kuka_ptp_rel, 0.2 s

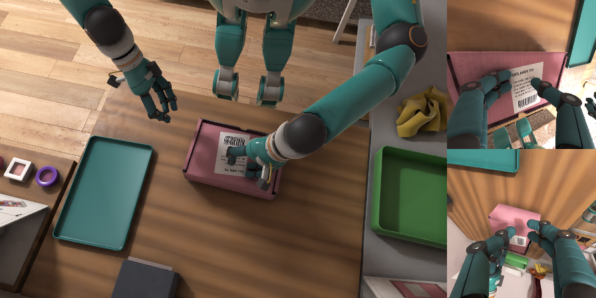R joints 123 77 -119 114 -71 32 41, 499 -176 139, 23 41 -88, -96 -5 -28, 18, tips 0 -18 146, 12 17 147, -12 18 147. L joints 85 34 -53 65 -90 78 -54, 593 17 94, -2 -44 -90, -11 -89 44, 31, tips 0 24 145, 12 -24 146, -12 -24 146. Torso joints 444. Base. Camera 861 19 817, -39 -6 -92, -14 99 -1

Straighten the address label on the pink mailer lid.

R: GRIP(18.6)
L: PTP_REL {A1 0.13, A2 -0.26, A3 -0.08, A4 -0.11, A5 -0.08, A6 -0.07, A7 0.18}
L: GRIP(33.5)
